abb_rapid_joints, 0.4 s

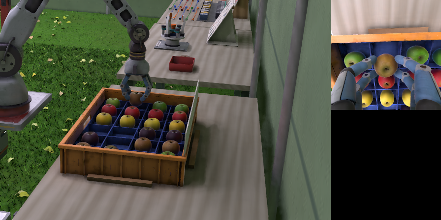R joints -18 25 117 0 38 19, 750 152 104, 1 0 -100, 100 -1 1, 39, tips 19 -27 146, 18 28 146, -18 26 146, -18 -27 146. Torso joints 378. Base. Camera 1075 -1788 797, -10 93 -35, 99 13 6
MoveAbsJ [-18.4,24.9,116.9,0.1,37.7,18.7], vmax, fine, tool0;
g_MoveTo 38.7;
Set_thumb [19.2,-26.8,145.9];
Set_index [18.4,27.8,146.0];
Set_middle [-18.4,26.4,145.8];
Set_ring [-18.4,-27.3,146.0];
Set_torso [378.2];
Set_base [0.0,0.0,0.0];

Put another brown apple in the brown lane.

MoveAbsJ [-9.0,19.5,118.4,0.2,41.7,9.3], vmax, fine, tool0;
g_MoveTo 24.0;
Set_thumb [18.7,-9.4,140.4];
Set_index [18.4,1.9,137.4];
Set_middle [-18.4,2.2,137.6];
Set_ring [-18.4,-2.0,137.0];
